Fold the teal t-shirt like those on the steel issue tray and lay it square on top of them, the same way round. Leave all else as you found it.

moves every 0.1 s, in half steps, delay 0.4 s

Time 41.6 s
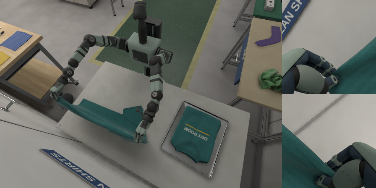C563 R345693340470574440467433433000t513524604i518537604m503537605r489538602e393668452 L484692273470574440533567566000t514464602i519452605m505451605r490457602e515665386

R503446503e505460493 L503446503e504462495
R503448503e503462492 L503448503e504464495
R503454503e501464492 L501454503e502466494
R501458503e501466492 L501458503e500468494
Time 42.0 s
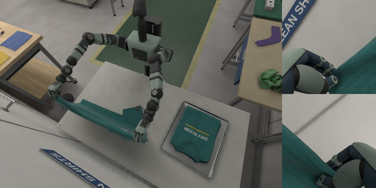C563 R345685340470574440467433433000t513524604i518537604m503537605r489538602e393660453 L483685273470574440533567566000t514464602i519452605m505451605r490457602e515656387

R501462503e500466494 L501462503e500468494
R501460503e500466494 L503460503e500468494
R501456504e500464494 L503456503e500466494
R502456505e500464494 L503456503e500466494
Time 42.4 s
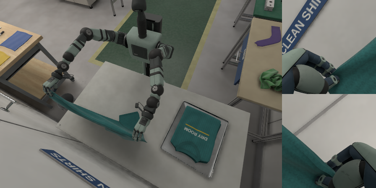C563 R345675340470574440467433433000t513524604i518537604m503537605r489538602e394651453 L484674273470574440533567566000t514464602i519452605m505451605r490457602e515647387

R503460503e500466494 L503460503e500466494
R503458503e501466492 L501458503e500466494
R501458503e501466492 L501460503e500466494
R501456503e501464492 L503458503e502466494
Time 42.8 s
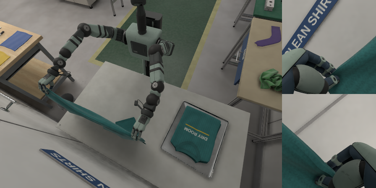C563 R345666340470574440467433433000t513524604i518537604m503537605r489538602e393642453 L484665273470574440533567566000t514464602i519452605m505451605r490457602e515638387

R503458503e501464492 L503458503e500466494
R503456503e501464492 L503456503e500466494
R503456503e501464492 L503456503e500466494
R503456503e501464492 L501456503e502466494
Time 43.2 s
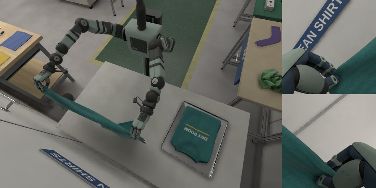C563 R345659340470574440467433433000t513524604i518537604m503537605r489538602e393635453 L484658273470574440533567566000t514464602i519452605m505451605r490457602e515632387

R503458503e501464492 L501458503e502466494
R501456503e501464492 L503458503e500466494
R501454504e501464492 L503454503e500464494
R502454505e501464492 L502454505e502464494
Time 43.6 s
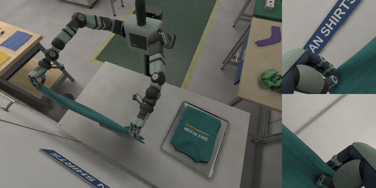C563 R345648340470574440467433433000t513524604i518537604m503537605r489538602e393624453 L484647273470574440533567566000t514464602i519452605m505451605r490457602e515620387

R502458505e501466492 L503458503e502466494
R503460503e501466492 L503460503e500468494
R503464503e499468491 L501464503e498468493
R503472503e499470491 L501472503e498470493
